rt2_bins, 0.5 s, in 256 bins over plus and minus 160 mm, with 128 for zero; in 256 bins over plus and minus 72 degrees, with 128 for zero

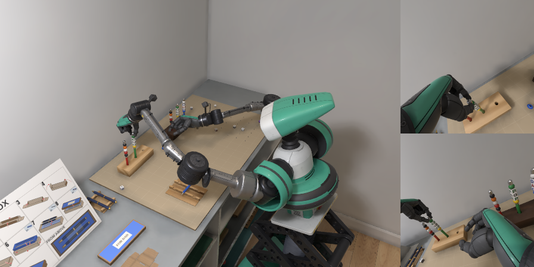R 632 147 131, 17 91 -37, 98 -18 1, 12, tips 16 28 124, 15 65 125, 7 44 74, -10 40 66, -21 39 60. L 711 325 182, 1 -14 -99, -99 -13 0, 1, tips 16 -35 124, 16 -57 126, 7 -45 63, -10 -43 56, -22 -42 51. Base. Camera -311 1120 1092, 51 -63 -58, -78 -63 1

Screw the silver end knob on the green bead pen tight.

0 128 128 128 128 128 128 225 128 128 128 128 128 128 128 128 128 128 128 128 128 128 128 124 131 120 128 129 128 255 128 128 128 128 128 128 128 128 128 128 128 128 128 128 128 128 128 128
